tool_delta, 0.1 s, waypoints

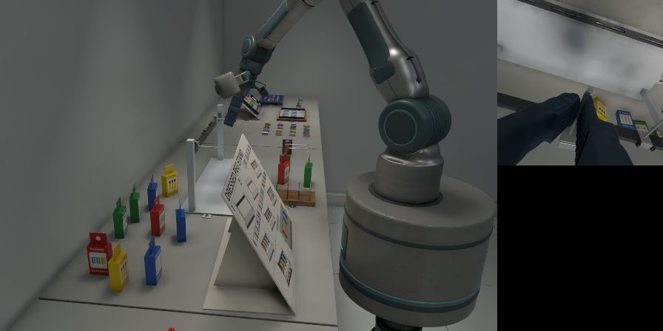R -58 379 1456, -35 94 5, -12 1 -99, 3. Base. Camera 611, 0 34 94, 100 -1 0

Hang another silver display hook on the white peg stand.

R473528504499500500497 B500500500
